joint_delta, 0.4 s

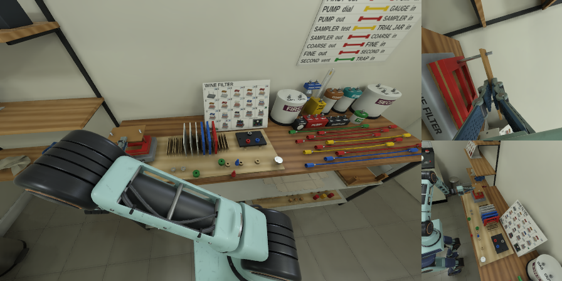R joints -71 54 -4 100 -108 78 67, 496 462 161, 100 0 1, -1 0 100, 4. Torso joints 352. Base. Camera -1 124 638, 68 -9 -73, -14 -99 0

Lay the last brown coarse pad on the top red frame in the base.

R500504500499499500503496 B500500500
